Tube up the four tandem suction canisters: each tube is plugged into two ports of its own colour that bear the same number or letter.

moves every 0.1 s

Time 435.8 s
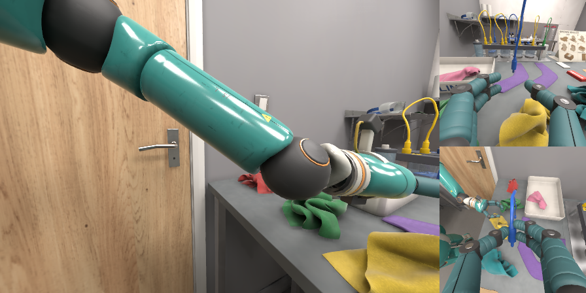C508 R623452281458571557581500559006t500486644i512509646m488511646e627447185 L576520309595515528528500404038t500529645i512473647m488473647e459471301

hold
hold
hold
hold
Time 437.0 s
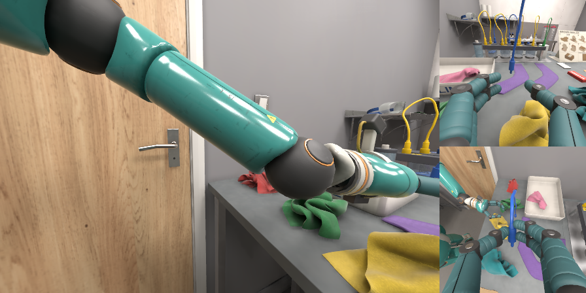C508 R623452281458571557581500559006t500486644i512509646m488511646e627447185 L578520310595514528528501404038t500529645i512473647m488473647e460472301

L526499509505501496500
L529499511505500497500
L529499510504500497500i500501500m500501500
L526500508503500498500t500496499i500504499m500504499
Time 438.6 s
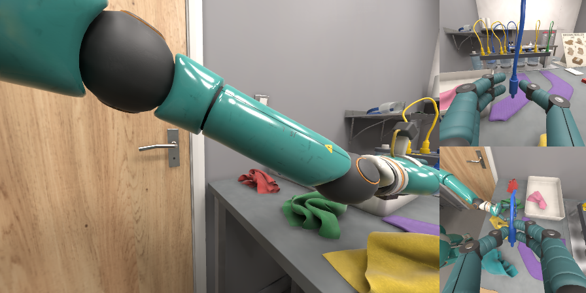C508 R623452281458571557581500559006t500486644i512509646m488511646e627447185 L597521318596506528528508404019t500518645i512481646m488481646e475484294

Lt500497501i500504501m500504501
Lt500496500i500504500
Lt500496500i500505500m500505500
Lt500495500i500505500m500506500
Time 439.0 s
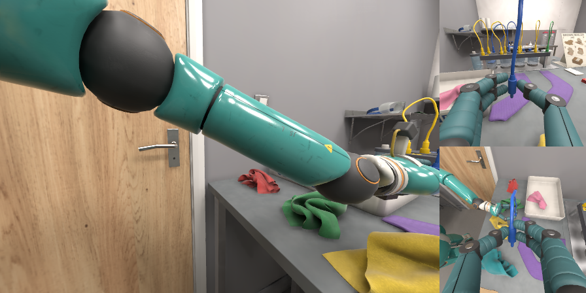C508 R623452281458571557581500559006t500486644i512509646m488511646e627447185 L597521318596506528528508404012t500515645i512485647m488485647e475484294

Lt500501500i500505500m500501500
Lt500492496i500506497m500507497
Lt500480490i500514493m500515493
Lt500471483i500520489m500522489
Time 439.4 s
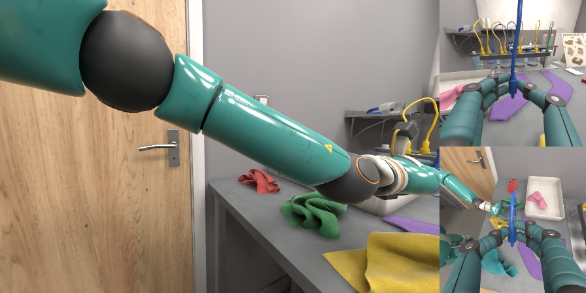C508 R623452281458571557581500559006t500486644i512509646m488511646e627447185 L597521318596506528528508404009t500514645i512488646m488487646e475484294

hold
Lt500473485i500520490
Lt500474485
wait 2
B499500501
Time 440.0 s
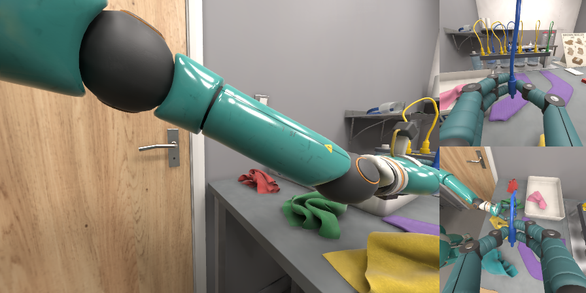C508 R623452281458571557581500559006t500486644i512509646m488511646e627447185 L597521318596506528528508404007t500512644i512488646m488487646e475484294

B495500502
B490500505
B485500508
B479499511
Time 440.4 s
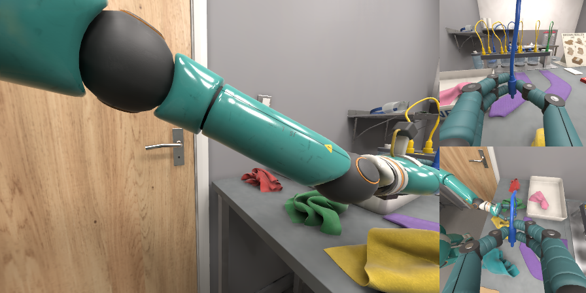C508 R623452281458571557581500559006t500486644i512509646m488511646e627447185 L597521318596506528528508404007t500512644i512488646m488487646e476484295

B474499513
B470499515
B465499518
B460499521
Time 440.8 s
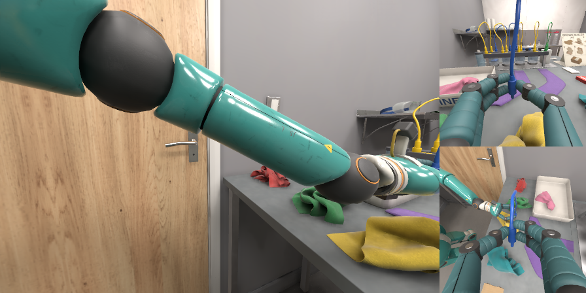C508 R623452281458571557581500559006t500486644i512509646m488511646e628447186 L597521318596506528528508404007t500512644i512488646m488487646e476484296

B456499523
B452498524
B449498526
B445497529
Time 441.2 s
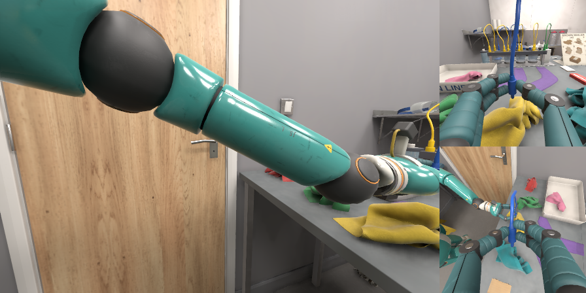C508 R623452281458571557581500559006t500486644i512509646m488511646e628447186 L597521318596506528528508404007t500512644i512488646m488487646e477484297

B442497531
B438497532
B436497533
B433497534
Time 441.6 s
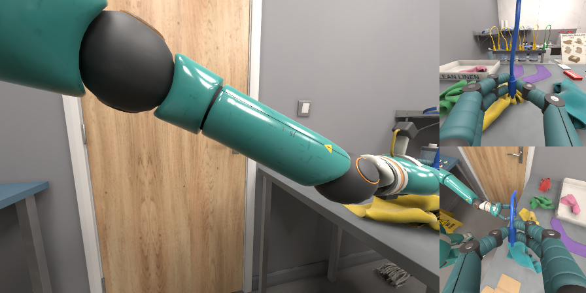C508 R623452281458571557581500559006t500486644i512509646m488511646e628447187 L597521318596506528528508404007t500512644i512488646m488487646e477484298

B431497536
B430497536
B428496537
B428496538
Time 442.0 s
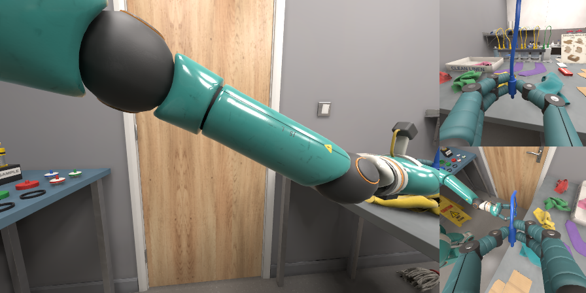C508 R623452281458571557581500559006t500486644i512509646m488511646e628447187 L597521318596506528528508404007t500512644i512488646m488487646e477484298

B427496538
B427497538
B427497538
B427496538
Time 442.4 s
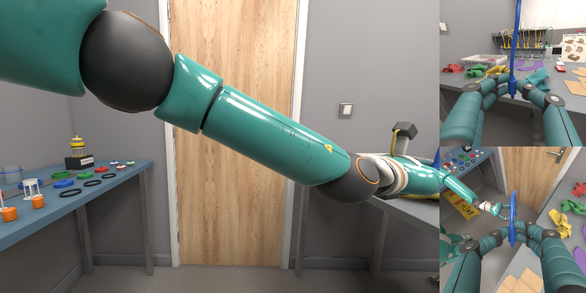C508 R623452281458571557581500559006t500486644i512509646m488511646e628447187 L597521318596506528528508404007t500512644i512488646m488487646e478484298

B427496537
B429496536
B431497536
B433497535
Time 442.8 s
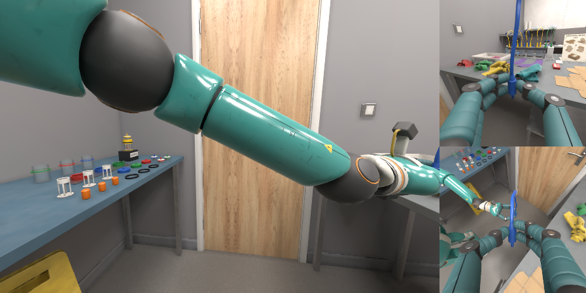C508 R623452281458571557581500559006t500486644i512509646m488511646e628447187 L597521318596506528528508404007t500512644i512488646m488487646e477484298

B435497534
B437497533
B440497531
B443498529
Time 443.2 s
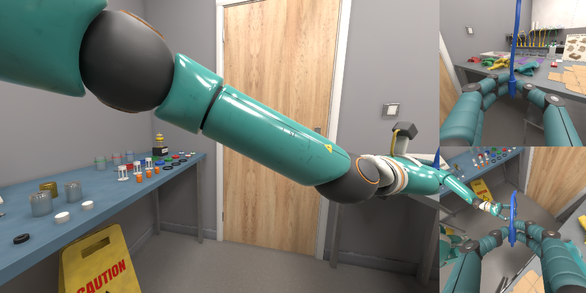C508 R623452281458571557581500559006t500486644i512509646m488511646e628447187 L597520318596506528528508404007t500512644i512488646m488487646e477484297

B447498527
B451498525
B455498523
B459499522
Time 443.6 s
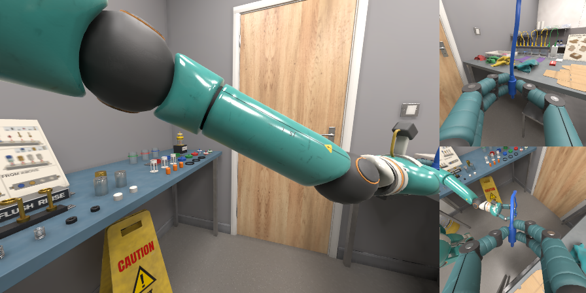C508 R623452281458571557581500559006t500486644i512509646m488511646e628447186 L597521318596506528528508404007t500512644i512488646m488487646e476484297

B464499519
B468499517
B473499514
B478499511
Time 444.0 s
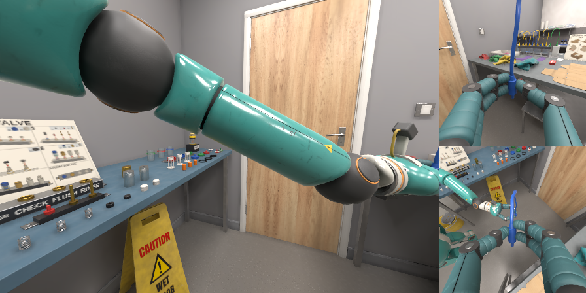C508 R623452281458571557581500559006t500486644i512509646m488511646e627447186 L597521318596506528528508404007t500512644i512488646m488487646e476484295

B483500509
B488500506
B493500503
B497500502
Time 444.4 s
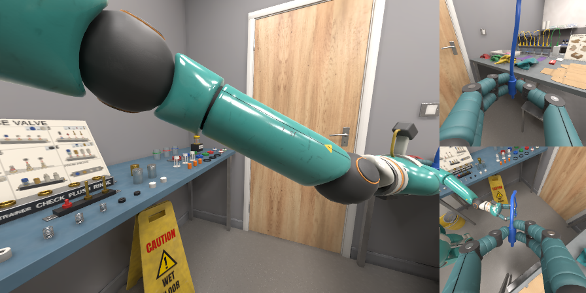C508 R623452281458571557581500559006t500486644i512509646m488511646e627447185 L597520318596506528528508404007t500512644i512488646m488487646e475484294

B495500506
B488499512
B480499520
B472498528
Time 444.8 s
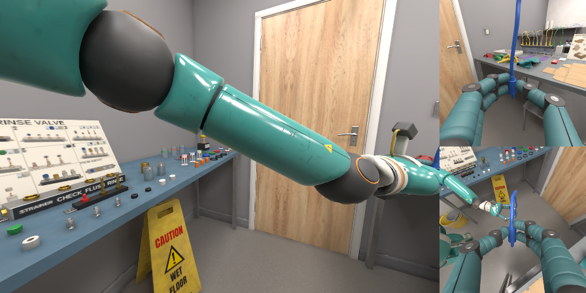C508 R623452281458571557581500559006t500486644i512509646m488511646e627447185 L597521318596506528528508404007t500512644i512488646m488487646e476484295

B465497535
B459497541
B453497546
B448496551
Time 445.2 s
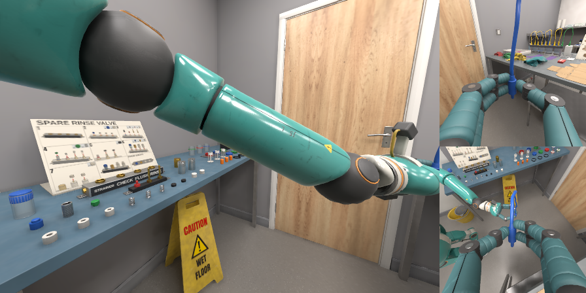C508 R623452281458571557581500559006t500486644i512509646m488511646e628447185 L597521318596506528528508404007t500512644i512488646m488487646e477484297

B444495557
B440494561
B436493564
B433493567
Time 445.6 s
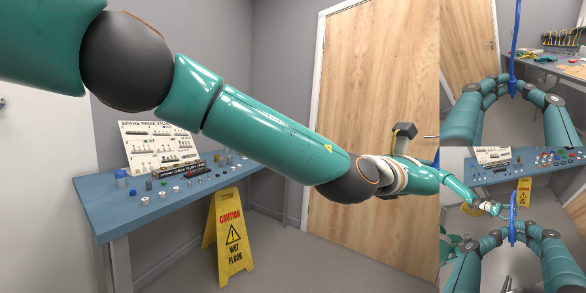C508 R623452281458571557581500559006t500486644i512509646m488511646e628447185 L597521318596506528528508404007t500512644i512488646m488487646e478484298

B431492570
B430492571
B429493571
B430493570
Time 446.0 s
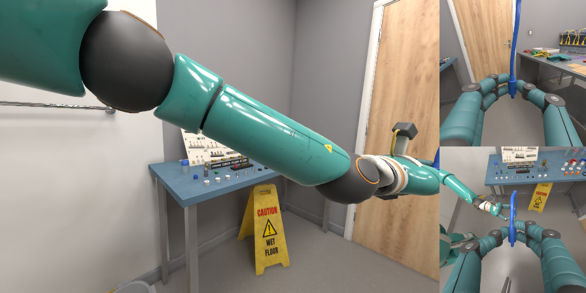C508 R623452281458571557581500559006t500486644i512509646m488511646e628447185 L597521318596506528528508404007t500512644i512488646m488487646e478484298

B431492570
B433493568
B436494565
B439494562
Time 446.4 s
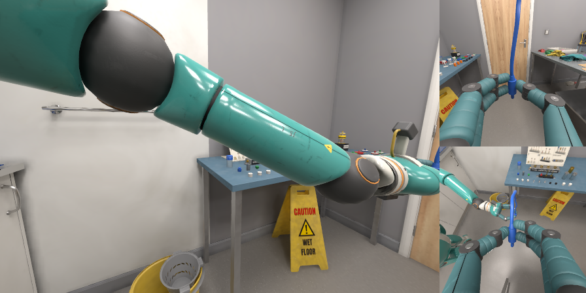C508 R623452281458571557581500559006t500486644i512509646m488511646e628447185 L597520318596506528528508404007t500512644i512488646m488487646e478484298

B443494558
B447495553
B453496547
B459497541
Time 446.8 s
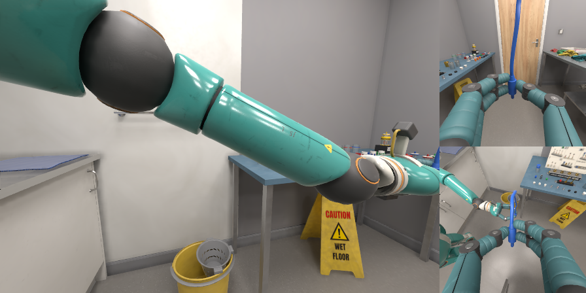C508 R623452281458571557581500559006t500486644i512509646m488511646e628447185 L597520318596506528528508404007t500512644i512488646m488487646e477484297

B465498535
B472498529
B479498521
B486499514
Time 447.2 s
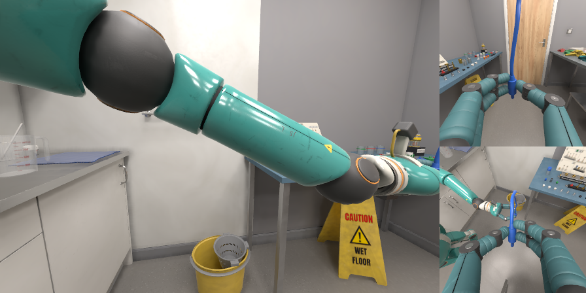C508 R623452281458571557581500559006t500486644i512509646m488511646e627447185 L597520318596506528528508404007t500512644i512488646m488487646e476484295

B493500507
B497500502
B496500501
B491500502
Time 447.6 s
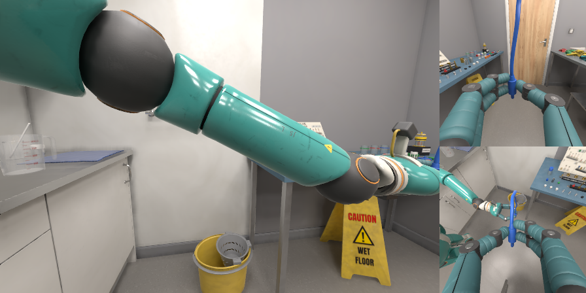C508 R623452281458571557581500559006t500486644i512509646m488511646e627447185 L597521318596506528528508404007t500512644i512488646m488487646e475484294

B485499504
B479498505
B474498506
B471498508
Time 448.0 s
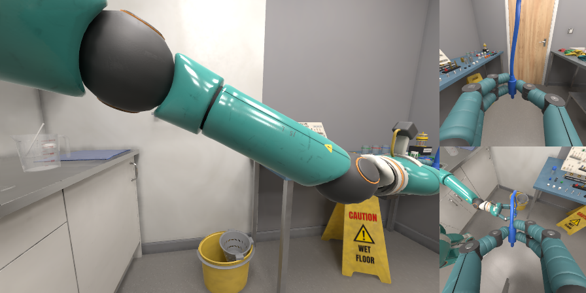C508 R623452281458571557581500559006t500486644i512509646m488511646e627447186 L597521318596506528528508404007t500512644i512488646m488487646e475484295

B467497509
B462497510
B458496511
B455496512
